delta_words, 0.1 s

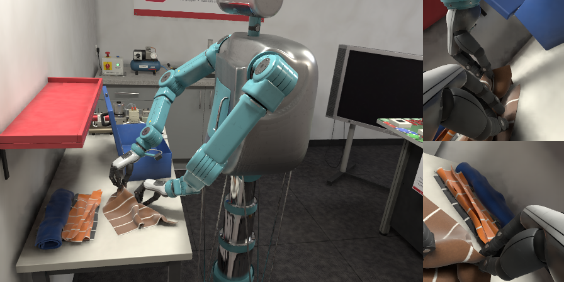R -308 700 1238, -15 98 -10, -83 -18 -53, 0, tips 15 37 125, 23 47 125, 4 48 125. L -212 745 1204, -49 86 14, 83 50 -23, 6, tips 15 -36 125, 21 -57 125, 4 -57 126. Base. Camera 768, 2 37 93, 100 -6 0

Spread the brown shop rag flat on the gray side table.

R right 0t503523491i496488494m501494497 L left 4 down 6 near 1 tipaway 0 open 1t500500500i500500500m500500500
